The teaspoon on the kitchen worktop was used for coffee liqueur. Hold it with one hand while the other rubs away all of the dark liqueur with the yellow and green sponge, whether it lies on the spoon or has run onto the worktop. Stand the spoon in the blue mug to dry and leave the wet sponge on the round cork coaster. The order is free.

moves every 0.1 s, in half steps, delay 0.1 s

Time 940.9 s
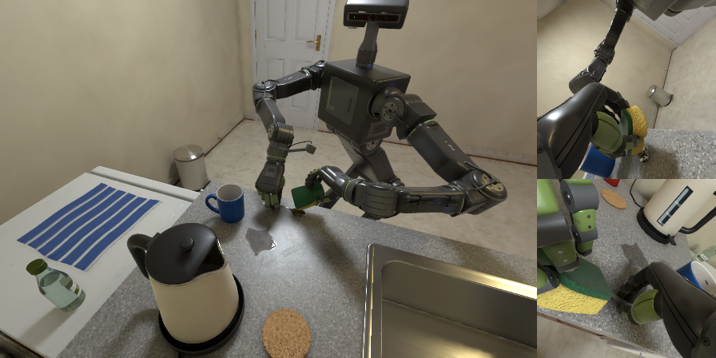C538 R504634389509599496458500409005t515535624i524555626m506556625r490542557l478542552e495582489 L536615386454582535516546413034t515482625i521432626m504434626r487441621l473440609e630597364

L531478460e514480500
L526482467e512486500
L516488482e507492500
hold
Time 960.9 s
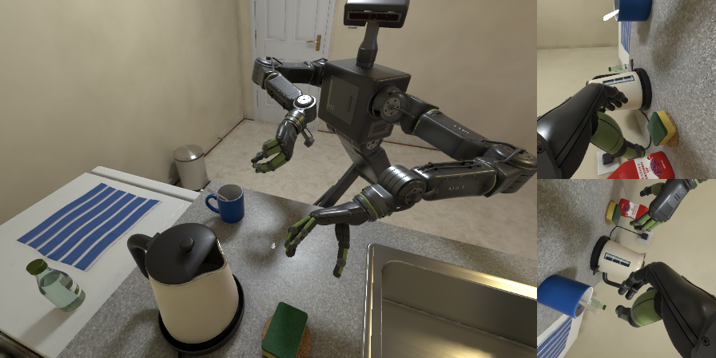C538 R490592386412541477525500403017t515531625i524563626m506562626r490540566l478539559e496561490 L520606320462564433589505455081t515501625i521405625m504405625r487405622l473407608e631579361

done
